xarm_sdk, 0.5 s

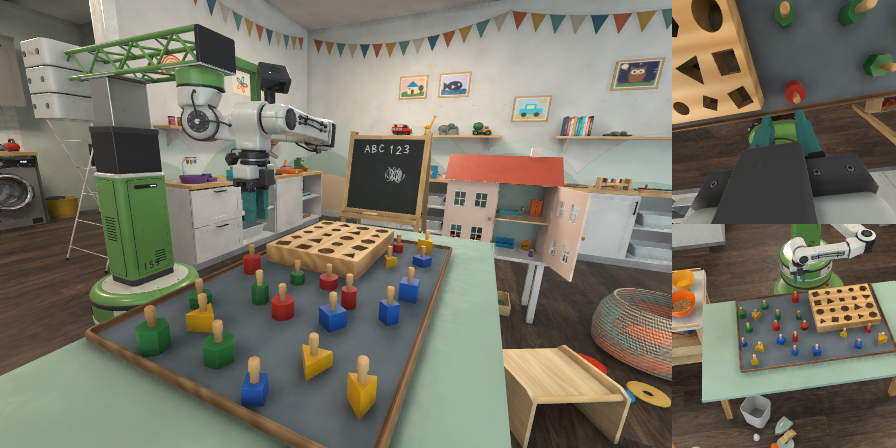R 668 -163 886, 0 1 -100, 0 -100 -1, 32. Base. Camera 1152 -730 1050, -41 88 -24, 90 43 3
arm.set_servo_cartesian([668.4, -163.3, 886.3, -179.5, 0.1, 0.0])
arm.set_gripper_position(288)
base.move(0.0, 0.0, 0.0)

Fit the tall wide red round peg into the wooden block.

arm.set_servo_cartesian([671.3, -188.6, 857.6, -179.9, 0.0, 0.0])
